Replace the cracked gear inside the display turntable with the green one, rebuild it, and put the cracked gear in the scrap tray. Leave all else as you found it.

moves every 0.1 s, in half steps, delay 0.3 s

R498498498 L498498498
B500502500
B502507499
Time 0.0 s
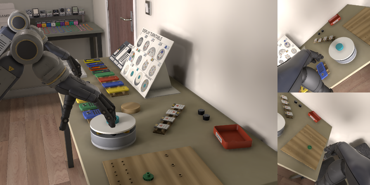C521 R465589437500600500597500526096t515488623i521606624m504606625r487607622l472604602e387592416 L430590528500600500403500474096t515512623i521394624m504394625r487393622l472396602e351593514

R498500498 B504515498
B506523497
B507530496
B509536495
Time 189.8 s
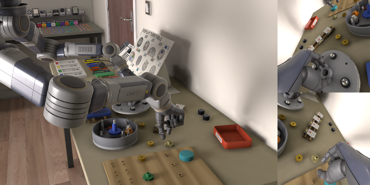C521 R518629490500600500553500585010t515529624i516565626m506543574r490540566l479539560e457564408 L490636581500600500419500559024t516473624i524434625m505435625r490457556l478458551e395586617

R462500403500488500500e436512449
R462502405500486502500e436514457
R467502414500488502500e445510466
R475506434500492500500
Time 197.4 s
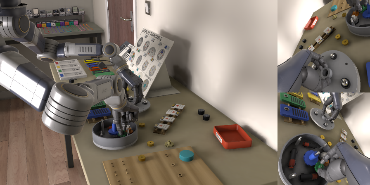C521 R483635513500600500539500592004t515532624i516558626m507544565r490541559l479540553e459569414 L490636581500600500419500559024t515474624i523435625m506435625r490457556l478458551e395586617

Rt501507498i501493497m500501500r499501499l500501500
Rt501509498i501492497m500501499l500501499
Rt501507498i501493498m500501500l500501500 L498492498
R498500498t500503499i500499499m500500502r500500502l501499502 L498482498
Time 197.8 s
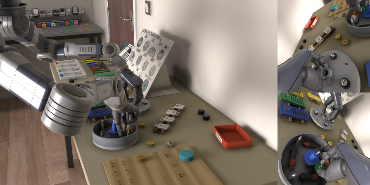C521 R483635514500600500539500592004t515532625i516558625m507544565r490541558l479541553e459569414 L490636581500600500419500559024t515474624i523435625m506435625r490457556l478458551e395586617

R498498498t500498500i500505500m500499507r500499507l500499503 L498472500
Rt500497500i499506500m500499504r500500505l501498506 L498466500
R498486498t500496500i499507500r500500504e504488500 L498456498
R498468498m499500502r500500502l500499504e506478496 L500444498
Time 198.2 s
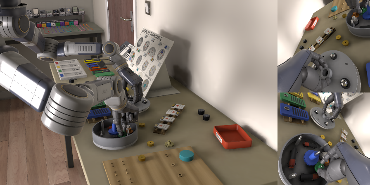C521 R483635513500600500539500592004t515532624i516559625m507544567r490541560l479540554e459569414 L490633581500600500419500559024t515474624i523435625m506435625r490457556l478458551e396585618

R498450498t500499500i500502500l500500502e508472497 L498442494
R498440498r500499501e508468495 L495450490
R493444485500504500500m500500502r500499501e499468482 L492462473
R485458461500508500500m500500502 L488474453
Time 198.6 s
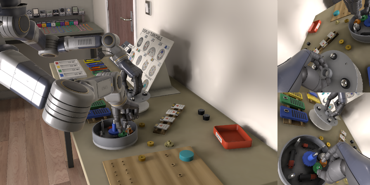C521 R483629513500600500539500592011t515528624i515566625m506544571r490541565l478539559e460565413 L490622581500600500419500559024t515474624i523435625m506435625r490457556l478458551e397581620

R477474434500512500500 L484484429
R469486410500516500500 L481492413e522502494
R464494401500520500500m500500501 L478496405e525502492
R464498401500520500500 L476498404e531506488
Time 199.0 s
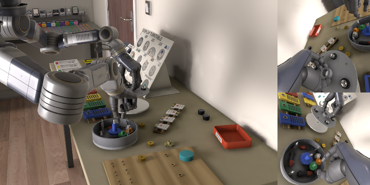C521 R480620506500600500544500590011t515529624i515566625m506544573r490540566l479539560e455560405 L488616572500600500419500559024t515474624i523435625m506435625r490457556l478458551e399579621

R469500418500516502500 L476498406e537510483
R477500440500512502500 L479500407e543510481
R487500465 L479498407e550510474
R495500486498502500500 L479498407e552510470
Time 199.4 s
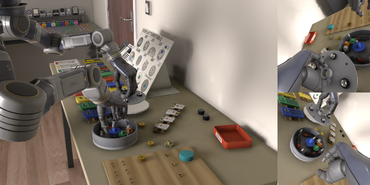C521 R473619485500600501556499583011t515529624i515566625m506543574r490540566l479539560e436559388 L483616551500600501419499559024t515474624i523435625m506435625r490457556l478458551e406580618

L479498411e551510466
L479500417e551510462
L483504431e541510467
L486510451e528510474
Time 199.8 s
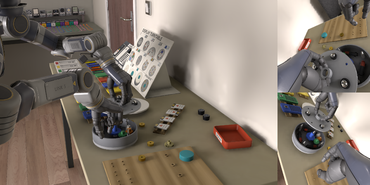C521 R472619481500600500558500581011t515529624i515566625m506543574r490540566l479539560e431558386 L478616531500600501419499559024t515474624i523435625m506435625r490457556l478458551e417582611

L492518473
L495526490
L498528498
L498524500498502498500
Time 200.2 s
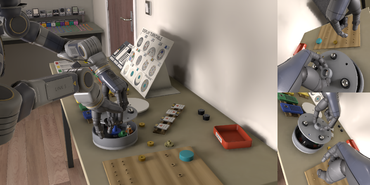C521 R472619481500600500558500581011t515529624i515566625m506543574r490540566l479539560e431558386 L476619519500600501419499559024t515474624i523435625m506435625r490457556l478458551e423585605

L498516502
L498506502500500500500
hold
hold
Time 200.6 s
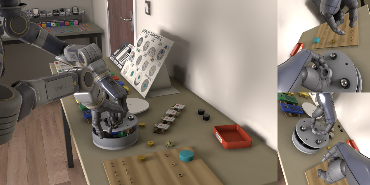C521 R472619481500600500558500581011t515529624i515566625m506543574r490540566l479539560e432558386 L476625519500600500420500559024t515474624i523435625m506435625r490457556l478458551e420588605

hold
L496500500500498500500
L496504500500496500500
L496508500
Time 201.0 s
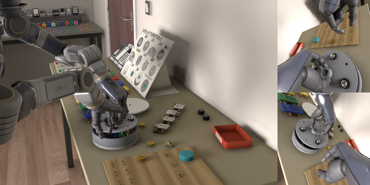C521 R472619481500600500558500581011t515529624i515566625m506543574r490540566l479539560e432558386 L476625519500600500419500559024t515474624i523435625m506435625r490457556l478458551e421588604

L496508500
L498508500
L498510500
L498510500
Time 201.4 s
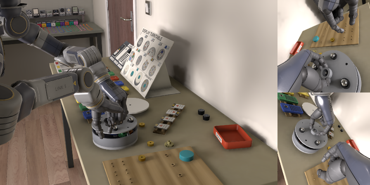C521 R472619481500600500558500581011t515529624i515566625m506543574r490540566l479539560e431558386 L475627519500600500418500558024t515474624i523435625m506435625r490457556l478458551e420589604

L498508500
L498508502
L498510502
L498508500
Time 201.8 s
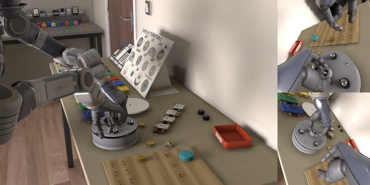C521 R472619481500600500558500581011t515529624i515566625m506543574r490540566l479539560e432558386 L475629519500600500418500558024t515474624i523435625m506435625r490457556l478458551e419590604

hold
hold
hold
Rt500496501i500505502m500500504
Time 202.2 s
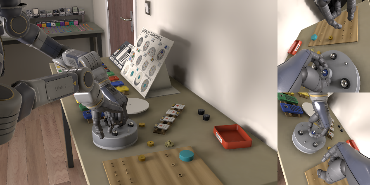C521 R472619481500600500558500581011t515529624i515566625m506543574r490540566l479539560e432558386 L475631519500600500418500558024t515474624i523435625m506435625r490457556l478458551e418591604

Rt500484502i500519502m499504521
Rt500470501i503528501m498527543
Rt500465498i506532498m499552546
Rt500473496i505521497m500553529
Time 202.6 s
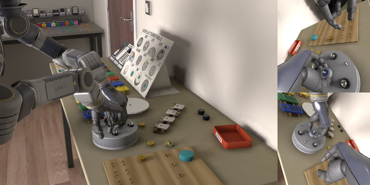C521 R472619481500600500558500581018t515524625i515572627m506543580r490540566l479539560e432558386 L475631519500600500418500558024t515474624i523435625m506435625r490457556l478458551e418591604

Rt500485497i506513497m502540509
Rm502519500
hold
Ri501503499
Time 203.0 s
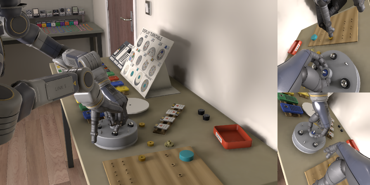C521 R472619481500600500558500581095t515489623i521601626m505598626r490540566l479539560e432558386 L475631519500600500418500558024t515474624i523435625m506435625r490457556l478458551e418591604

R500498502t500504501i500496500m500496500 Lt501478493i499510497m500512495
R509498507t500512501i500488500m500488500 Lt500492498i500503499m500504498
R521500516t500516501i500489500m500488500 Lt500501500i500499500m500499500
R534500527t500514501m500488500 Lt500502500i500498500m500498500
R545498535t500512500i500492499m500488500 Lt500503500i500497500m500497500
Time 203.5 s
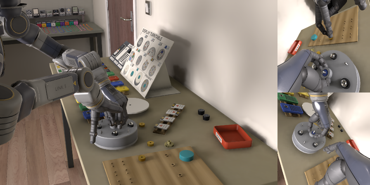C521 R472619481500600500558500581096t515490623i523601626m506604625r490540566l479539560e433558386 L475631519500600500418500558024t514474624i524434625m506435625r490457556l478458551e418591604

R553498540t500513500i500488500m500488500e557498540 Lt500503500i500496500m500496500
R558500544t500512500i500488500m500488500e558498544 L498498502t500508500i500491500m500491500r500502504l501502502
R560498543t500511500i500488500m500488500e554502548 Lt501506500i500494500m500493500r500501503l500502505
R558498544t500509500i500488500m500488500e548502544 L498494500t501503500r500502507l500501504
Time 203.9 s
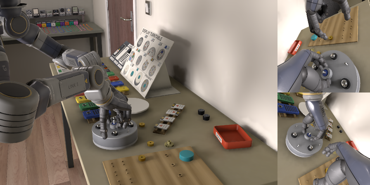C521 R481619487499600500558501581066t515507625i523588625m506587625r490540566l479539560e443559393 L475631519500600500418500558030t514477624i524432625m506432625r490457556l478458551e418591603

R558500544t500509500i500490500m500495500e546500549 L498480500r500501504l500501503
R555506542t500502500i500495500m500495500 L498466500
R551516538t500503500i500498500m500497500 L501464508r500500502l501500502e513478509
R543526533t500502499i500498499m500497499 L508468521r500500502l501500502e505476518
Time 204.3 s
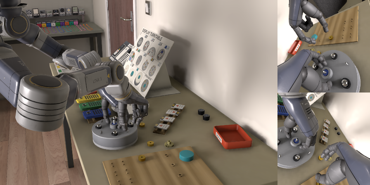C521 R494619496499600500558501581037t515520625i524573625m506573625r490540566l479539560e454558403 L475630519500600500418500558043t515483624i524425625m506425625r490459561l478460555e419590604

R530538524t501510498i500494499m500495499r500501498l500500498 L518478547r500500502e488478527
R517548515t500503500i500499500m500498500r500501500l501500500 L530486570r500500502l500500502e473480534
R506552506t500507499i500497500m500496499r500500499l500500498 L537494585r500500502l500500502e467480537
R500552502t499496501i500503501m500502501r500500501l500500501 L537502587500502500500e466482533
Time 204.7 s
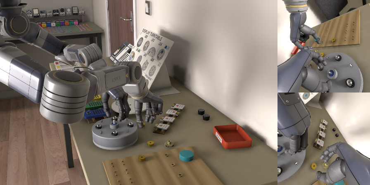C521 R505624504499600500558501581029t515524624i523568625m506569625r490540566l479539560e460562412 L477623523500600500418500558042t515482624i524425625m506425625r490460564l479461557e419586607

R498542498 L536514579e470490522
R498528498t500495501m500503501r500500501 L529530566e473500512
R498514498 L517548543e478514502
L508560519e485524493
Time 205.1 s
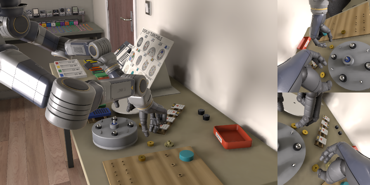C521 R507635506499600500558501581023t515529624i524567625m506567625r490540565l478539559e460568415 L485622541500600500419500558042t515482624i524425625m506425625r490460566l478461559e412582614

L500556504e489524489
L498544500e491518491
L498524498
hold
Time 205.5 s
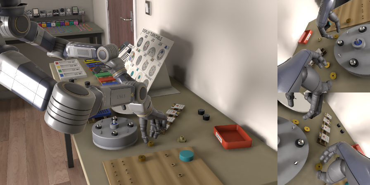C521 R507638505500600500558500581028t515525624i524568626m506569625r490540566l478539560e460569415 L489634549499600500419500558042t515482624i524425625m506425625r490460566l478461560e408586613

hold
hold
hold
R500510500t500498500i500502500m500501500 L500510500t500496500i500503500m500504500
